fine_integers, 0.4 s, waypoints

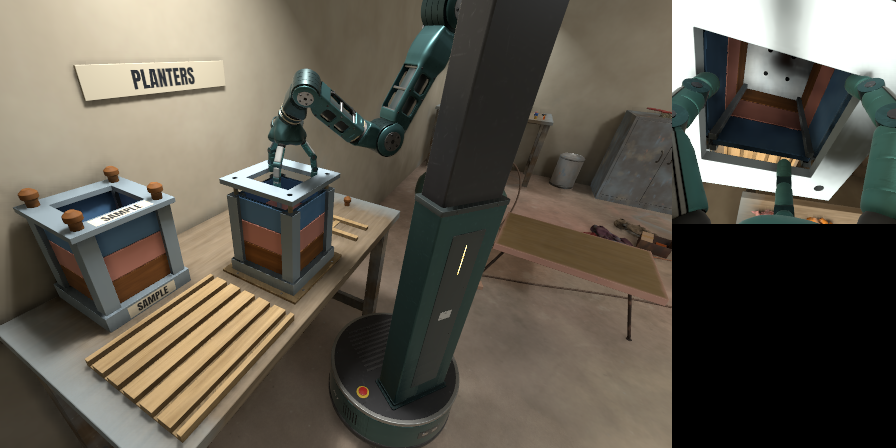R 132 404 1065, 0 1 -100, -93 -37 0, 130, tips 0 -74 153, 62 36 154, -64 37 154. Base. Camera -678 645 1398, 78 -38 -50, -41 -91 6
13221,40418,106452,-25962,17613,54,12971,0,-7417,15344,6200,3580,15424,-6383,3685,15384,0,0,0

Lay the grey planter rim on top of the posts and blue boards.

13158,40345,105521,-25952,17601,62,14780,0,-9099,14803,10403,5981,12744,-10385,5986,12759,3,0,3
